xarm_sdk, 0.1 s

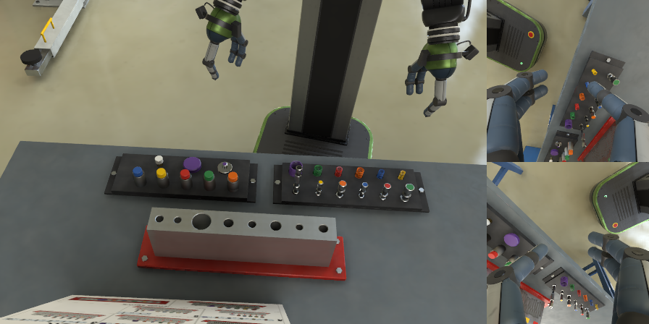R 434 -230 186, 1 0 -100, -91 41 -1, 55, tips 0 -36 146, 12 35 147, -12 35 147. L 434 229 186, 0 0 -100, 91 41 0, 54, tips 0 36 145, 12 -35 147, -12 -35 147. Base. Camera 1254 35 861, -62 -16 -77, -26 97 0
right.set_servo_cartesian([434.4, -229.9, 186.4, -179.6, 0.1, -114.1])
right.set_gripper_position(368)
right.move_thumb(0.0, -36.3, 145.6)
right.move_index(11.5, 35.3, 146.8)
right.move_middle(-11.5, 35.3, 146.8)
left.set_servo_cartesian([433.5, 229.3, 186.5, -179.9, 0.0, 113.9])
left.set_gripper_position(367)
left.move_thumb(0.0, 36.3, 145.4)
left.move_index(11.5, -35.3, 146.8)
left.move_middle(-11.5, -35.3, 146.8)
base.move(0.0, 0.0, 0.0)

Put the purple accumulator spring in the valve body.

right.set_servo_cartesian([436.5, -230.8, 185.2, -179.8, 0.1, -114.1])
right.set_gripper_position(371)
right.move_thumb(0.0, -36.6, 145.6)
right.move_index(11.5, 35.7, 146.8)
right.move_middle(-11.5, 35.7, 146.8)
left.set_servo_cartesian([435.7, 228.3, 185.8, -179.8, -0.1, 113.9])
left.set_gripper_position(368)
left.move_thumb(0.0, 36.5, 145.4)
left.move_index(11.5, -35.6, 146.8)
left.move_middle(-11.5, -35.6, 146.8)
base.move(36.0, -39.1, 2.4)
